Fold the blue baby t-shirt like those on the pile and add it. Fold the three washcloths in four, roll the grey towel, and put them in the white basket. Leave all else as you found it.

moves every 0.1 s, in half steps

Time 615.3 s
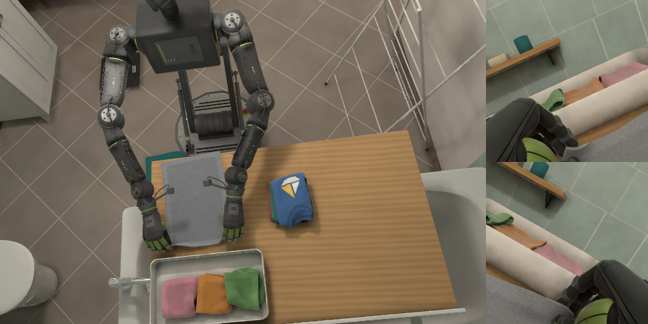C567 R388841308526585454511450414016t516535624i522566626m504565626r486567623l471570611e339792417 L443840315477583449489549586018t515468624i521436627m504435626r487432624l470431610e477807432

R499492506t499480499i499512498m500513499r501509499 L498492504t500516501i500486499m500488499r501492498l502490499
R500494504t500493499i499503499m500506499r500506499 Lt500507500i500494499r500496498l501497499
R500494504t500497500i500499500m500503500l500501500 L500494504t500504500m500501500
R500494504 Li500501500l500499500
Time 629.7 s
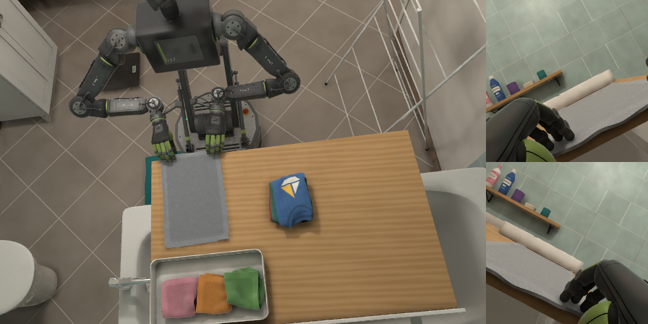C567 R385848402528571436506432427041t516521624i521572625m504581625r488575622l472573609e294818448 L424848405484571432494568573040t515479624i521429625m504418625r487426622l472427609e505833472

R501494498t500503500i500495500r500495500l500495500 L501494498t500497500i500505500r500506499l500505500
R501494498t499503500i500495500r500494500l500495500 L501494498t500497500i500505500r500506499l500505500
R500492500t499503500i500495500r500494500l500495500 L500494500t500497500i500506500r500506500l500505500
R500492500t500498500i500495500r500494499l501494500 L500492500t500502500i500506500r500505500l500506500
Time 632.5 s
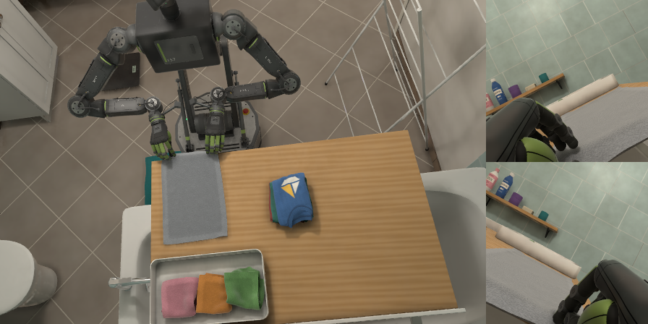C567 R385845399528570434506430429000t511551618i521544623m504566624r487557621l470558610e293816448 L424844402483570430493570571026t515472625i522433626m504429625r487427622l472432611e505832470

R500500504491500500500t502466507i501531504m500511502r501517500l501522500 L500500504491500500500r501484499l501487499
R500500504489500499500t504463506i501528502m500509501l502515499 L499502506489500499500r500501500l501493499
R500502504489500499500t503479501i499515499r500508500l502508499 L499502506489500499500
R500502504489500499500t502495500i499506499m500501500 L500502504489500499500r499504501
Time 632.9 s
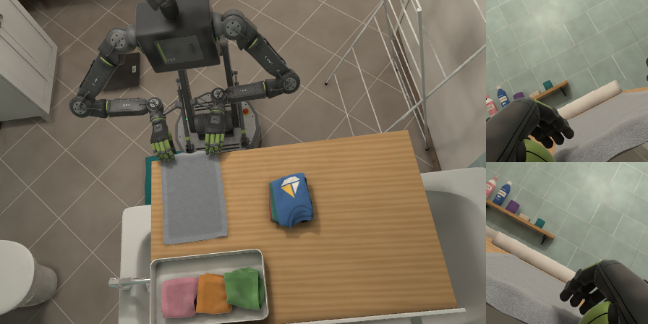C567 R385845400529564429506425434048t515513625i521576625m504577626r488574622l472578609e294818449 L424845403484564425494575566044t515483625i521424626m504424625r488422621l473421609e505834472

R500504504489500499500t500503500i500502500 L500502504489500499500
R500504504489500499500r500502500 L500504504489500499500
R500502504489500499500 L500504504489500499500
R500502504489500499500 L500502504491500500500
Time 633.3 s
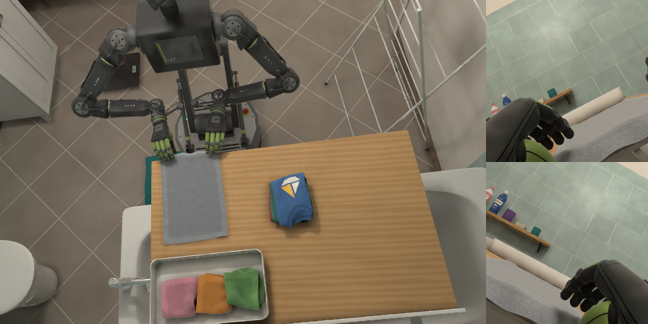C567 R385846400529558424505420441045t515517625i521577625m504576626r488577622l473579609e294821450 L424846404484558420495580559044t515483625i521424626m504424625r487423622l473421609e505835474

R500502504491500500500e504504497 L500502504491500500500
R500502504492500498500 L500502504491502500500
R501500503492500498500 L500500504491502500500e501498498
R500500504496500500500 L500500504494500499500
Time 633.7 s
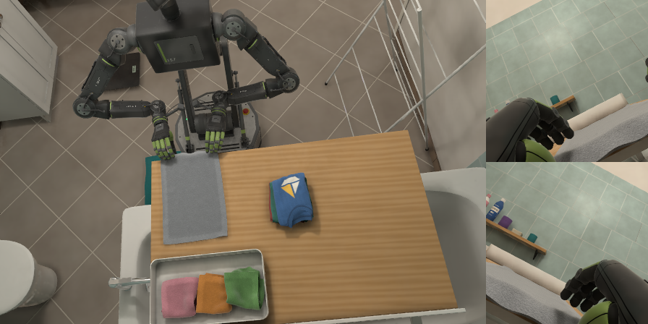C567 R385846401530553421504416446044t515517625i521576625m504576626r488577622l473579609e295822450 L424846404484553417496584554044t515483625i521424626m504424625r487423622l473421609e505835475

R501500503497500501500 L499500502
hold
hold
hold
R497504501t500496500i500504500m500504500r500504500l500504500 L499504502t500504500i500495500m500496500r500496500l500496500
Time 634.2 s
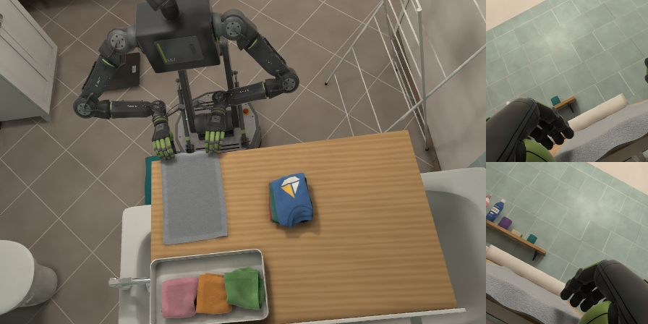C567 R385847401530553420505416446045t515517625i521577625m504576626r488577622l473579609e295822450 L424846404484553416496584554044t515483625i521424626m504423625r487423622l473421609e505836474

R496510500 L497510501
R498510499 L496510498
R500508496 L498508495
R501504489 L501504489
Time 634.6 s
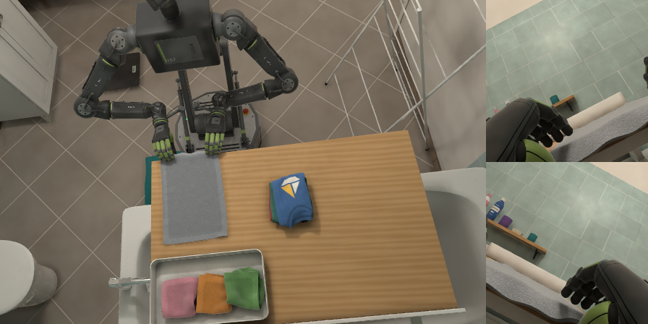C567 R384849400530553420505416446052t515513625i521580625m504580626r488581622l473583609e295823451 L423849403484553417496584554052t515487625i521420626m504420625r487419622l473417609e504836474

R501498485 L503498486
R502496483 L502496483
R502496483 L502498483
L501498489
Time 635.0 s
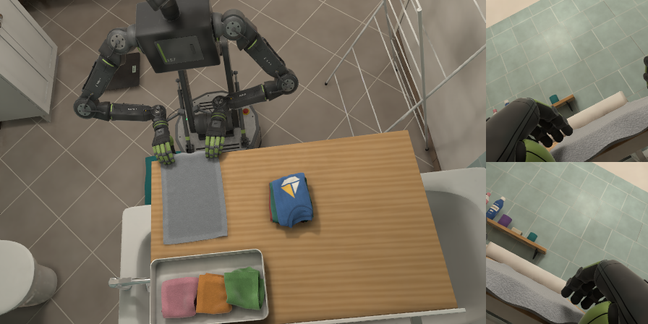C567 R385849397530553420505416446052t515513625i521580625m504580626r488581622l473583609e296822450 L424849400484553416496584554052t515487625i521420626m504420625r487419622l473417609e504836473

hold
R499498502
hold
Rt500506500i500495500m500495500r500495500l500496500 Lt500494500i500506500m500505500r500505500l500504500
R501496503 L500496504
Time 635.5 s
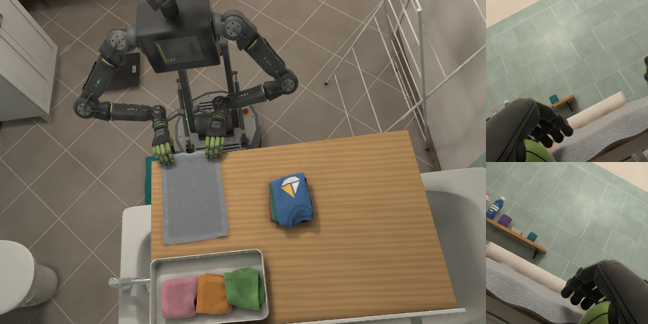C567 R384849396530553420505416446047t515516625i521578625m504578626r488578622l473581609e296822450 L424848399484553416496584554047t515484625i521423626m504422625r487422622l473419609e503836473

R500494504t500506500i500495500m500495500r500495500l500496500 L499494506t500494500i500506500m500505500r500505500l500504500
R500494504t500505500i500495500m500494500r500494500l500496500 L501494507t500495500i500507500m500505500r500505500l500504500
R499494506t500504500i500495500m500494500r500494500l500496500 L502494505t500495500i500507500m500505500r500505500l500504500
R499494506t500505500i500495500m500494500r500494500l500496500 L500494504t500495500i500507500m500505500r500505500l500504500
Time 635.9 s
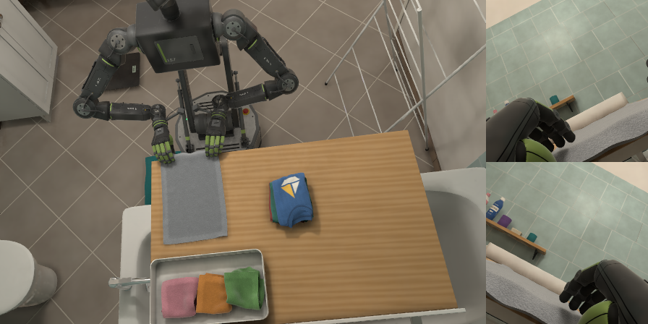C567 R384848397530553420505416446034t515522625i521572625m504570626r488571622l473576609e295822450 L424847400484553416496584554033t515478625i521431626m504428625r487428622l473425609e504836473

R500494504t500505500i500495500m500494500r500494500l500496500 L500494504t500495500i500508500m500505500r500505500l500504500
R502494505t500505500i500495500m500494500r500494500l500496500 L500494504t500495500i500507500m500505500r500505500l500504500
R502492505t500505500i500495500m500494500r500494500l500496500 L500494504t500495500i500508500m500505500r500505500l500504500
R500492504t500505500i500495500m500494500r500494500l500496500 L500492504t500494500i500508500m500505500r500505500l500505500
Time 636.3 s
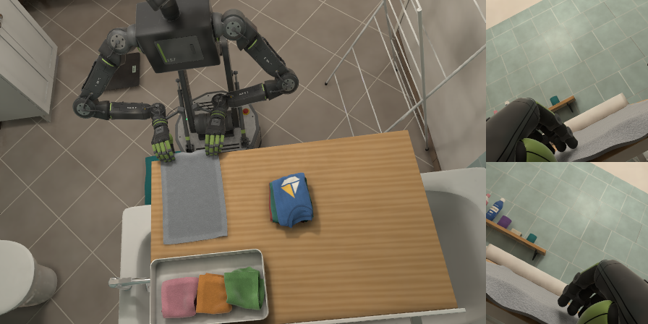C567 R385847398530553420505416446022t515528625i521565626m504563626r488564622l473571609e295822450 L423846401484553416496584554020t515472625i521440626m504435626r487434622l473429609e504836473

R500494504t500505500i500494500m500494500r500494500l500495500 L499492506t500494500i500508500m500505500r500505500l500505500
R499494506t500505500i500494500m500494500r500494500l500495500 L502494505t500494500i500508499m500506500r500505500l500505500
R499494506t500506500i500494500m500494500r500494500l500495500 L502494505t500494500i500508499m500506500r500505500l500505500
R500494504t500506500i500494500m500494500r500494499l500495500 L500494504t500494500i500508498m500506500r500505500l500506500
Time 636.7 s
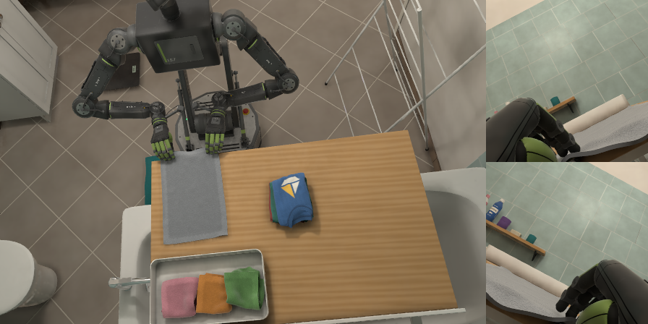C567 R384846399530553420505416446008t515534625i521558626m504556626r488556622l472565609e294822450 L424845402484553416496584554005t516465625i522448626m504442626r487440622l472436609e504836474

R500494504t500506500i500494500m500494500r500494499l500495500e500494496 L499494506t500494499m500506499r500505500l500506500
R500494504t500506499i500494499m500494499r500494500l500494500 L499494506t499493499m500506499r500505500l500506500
R500494504t500506499i500493499m500493499r500495500l500494500 L500494504i499503499m500505500r500505500l500506500
R500494504t500508499r500495500l500494500 Lt500497499m500504500r500505500l500506500
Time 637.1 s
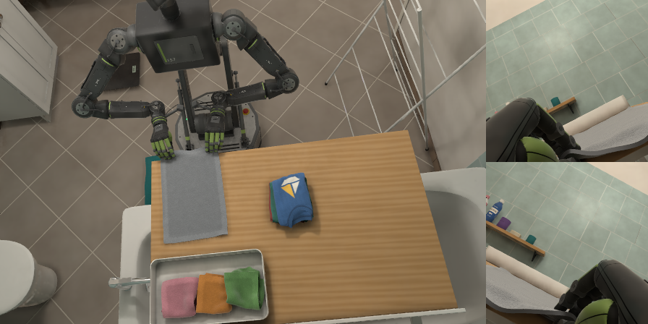C567 R384845400530553420505416446001t515536625i522553626m503552627r487550622l472557609e294821450 L423844403484553417496584554000t515464626i522449626m504448625r487447622l472444610e504835474

Rt500503499i499493499l500494500 Lm500505500r500506500l500506500
Rt501512496m501494497l500492500 Lt501489497i499506498m500502499r500506500l500506500
Rt502527489i498486494m502490495 Lt503474490i498513494m500504497
Rt505541480i498480490m502486492 Lt505461481i497520490m501507495
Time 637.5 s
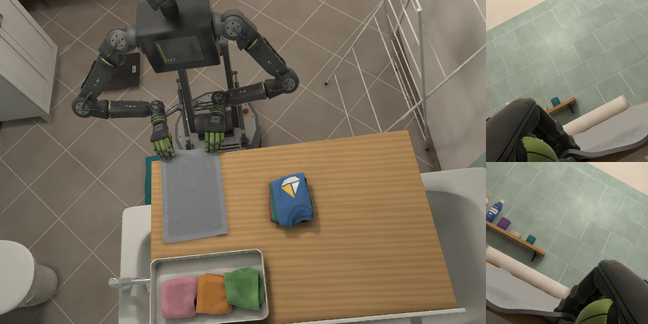C567 R384844400530553420505416446000t515535626i521550625m504551627r487547622l472549610e294821450 L423844403484553416496584554000t514462625i521449626m504450625r487453622l472450610e504835474

Rt506545476i498479489m502485492 Lt506458477i497524488m501509494
Ri498479489
hold
Lt506461478m501510495
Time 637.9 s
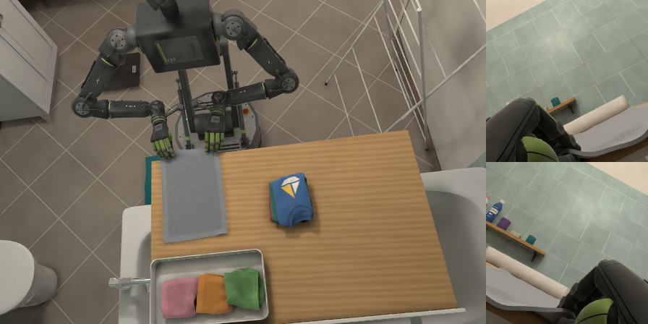C567 R384844400530553420505416446000t515537625i521551626m503551627r487547622l472549609e294821450 L423844403484553416496584554000t514460624i522449626m503449625r487453622l472451610e504835474

hold
hold
hold
R499498502511500501500 L501496503511500501500
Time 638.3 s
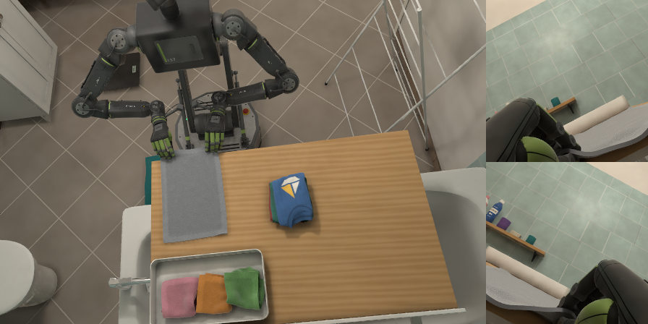C567 R384844400530554421505416445000t515537625i521551626m503551627r487547622l472549609e294821450 L423844403484554417496583555000t514459624i522449626m502450624r487453622l472451610e504835474

R498496504522500501500 L502494505521500502500e505490487
R499494506527500501500 L502492505526500503500
R499494506526500503500 L502494505526500503500
R499494506526500503500 L502494505526500503500
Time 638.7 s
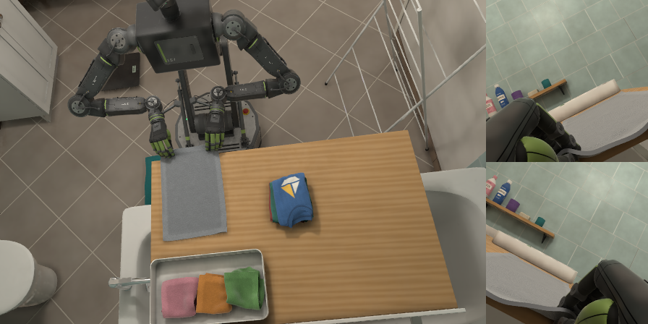C567 R384844401529568433506429430000t515537625i521551626m503551627r487547622l472549609e292818449 L424844404483568429494571570000t514459624i522449626m502450624r487453622l472451610e505833471

R499496506526500503500e495476488 L502494505527500501500
R498496504526500503500 L500494504527500501500
R498496504527500501500 L500494504526500503500
R500496504529500502500 L500494504526500503500
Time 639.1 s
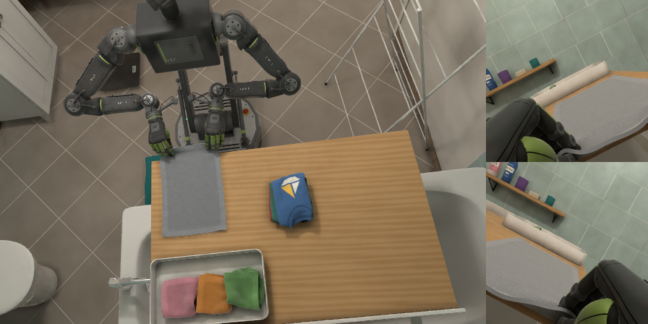C567 R383844402528581448507444417000t515538625i521551626m503550627r487547622l472549609e291813447 L424844406482581444493555583000t514459624i522449626m502450624r487453622l472451610e505831468

R500494504530500503500 L501492503529500502500
R501490503530500503500 L502492501529500502500e498478470
R499492502529500502500 L501494503529500502500
R499494502529500502500 L499494502530500503500
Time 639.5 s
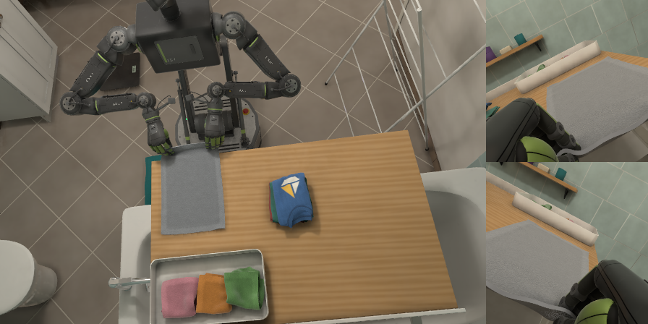C567 R383843403526591467508464407000t515538625i521551626m503550627r487547622l472549609e291807444 L424843407480591463492536593000t514459624i522449626m502450624r487453622l472451610e505827462

R499494502530500503500 L499494502530500503500
R501492503530500503500e506468480 L501494503529500502500
R502492501528500504500e506468480 L502492501529502502500
R503494499528500504500 L501494498529502502500
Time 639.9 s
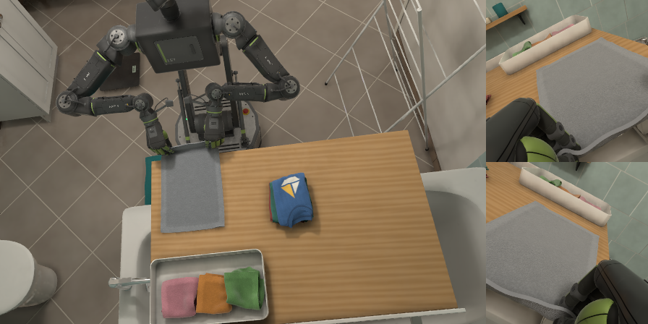C567 R383842404524596488509485401000t516538625i521551626m503549627r487547622l472549609e292801440 L424842407478596484492514599000t514459624i522449626m502450624r487453622l472451610e503824457

R501494498529500502500 L502494496527500501500
R500494496527500501500 L500496496526500503500
R500494496526500503500 L500494496526500503500
R500496496526500503500 L500494496526500503500
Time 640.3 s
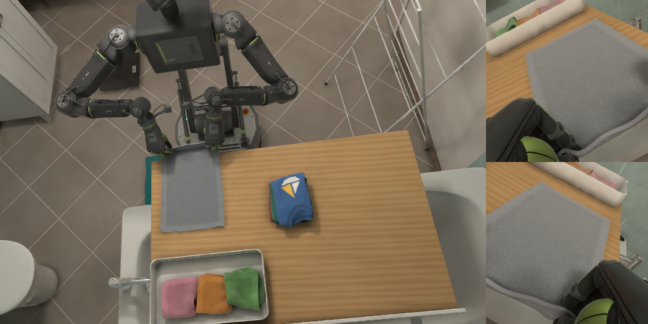C567 R383841403522597508509506401000t516539625i521551626m503549627r487547622l472549609e294797437 L424841407477597504491494599000t514459624i522448626m502450624r487453622l472451610e501821453

R500494496526500503500 L500496496524500502500
R502494496526500503500 L503496495525500500500
R503496495524500502500 L501496494527500501500
R500498491524500502500 L500496491526500503500
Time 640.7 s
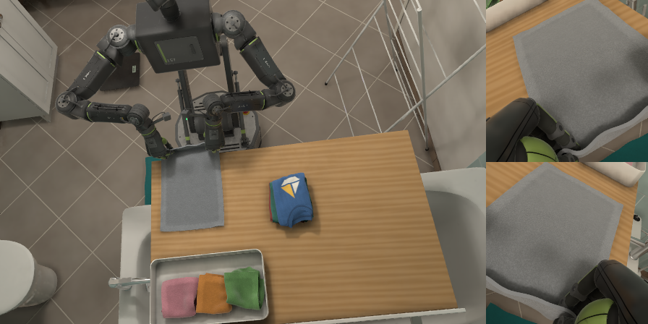C567 R384841402521594527508525404000t516539625i521552626m503549626r487547622l472549609e296795435 L424840406475594523492474596000t514459624i522448626m502450624r487453622l472451610e498819449

R499498488526500503500 L501498489526500503500
R501498489526500503500 L501500489526500503500
R502500488526500503500 L502500488524500502500
R502500488526500503500e520492484 L502500488524500502500
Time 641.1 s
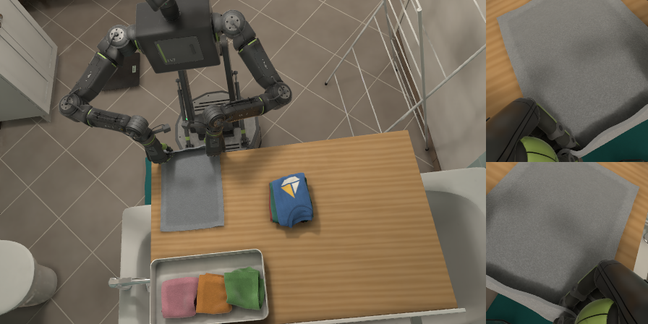C567 R384841400519587545508545411000t516539625i521552626m503549626r487547622l472549609e301794431 L424840404474587541492456589000t514458624i522448626m502450624r487453622l472451610e494818445

R502500488524500502500 L502500488524500502500e485484481
R502500488524500502500 L502502488524500502500e490478481
R501500489522500501500 L502502488522500501500e492476482
R500500487520500502500t505541477 L502502488520500502500e490474481
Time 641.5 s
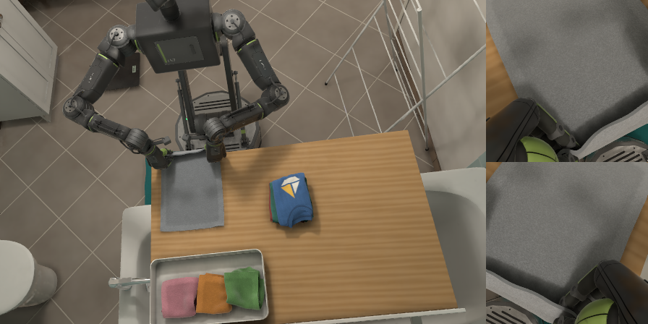C567 R384841398518578560507560420000t516539625i521552626m503549626r487547622l472549609e306793428 L424841401472578556493440580000t514458624i522448626m502450624r487453622l472451610e492813441

R500502487521500502500 L502502488521500502500e489476483
R502504488521500502500 L502504488521500502500e485476481
R501504489520500502500 L501504489520500502500e482484483
L501500494
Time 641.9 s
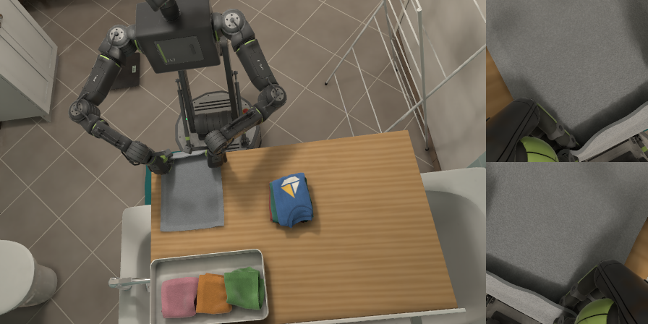C567 R384842395517568571506572430000t515539625i521552626m503549626r487547622l472549609e312794425 L424841398471568568494428570000t514458624i522448626m502450624r487453622l472451610e489809437

R500498500 L500500500503500499500
R501498503500500500500
hold
R500498500
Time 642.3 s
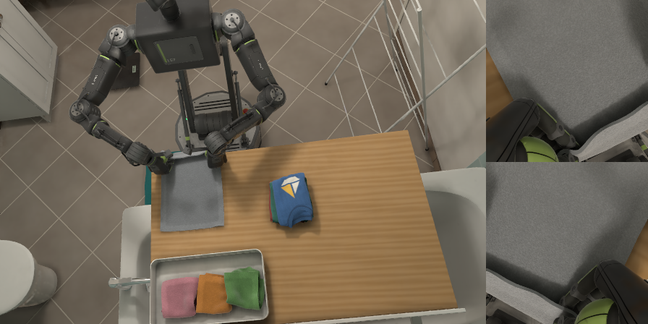C567 R384842395517568572506572431000t515539625i521552626m503549626r487547622l472549609e312794424 L424841398472568568494428569000t514458624i522448626m502450624r487453622l472451610e488808437

R500498496 L501500498
R501498494 L501498494
R501496494 L502498492
R501496494 L501500494
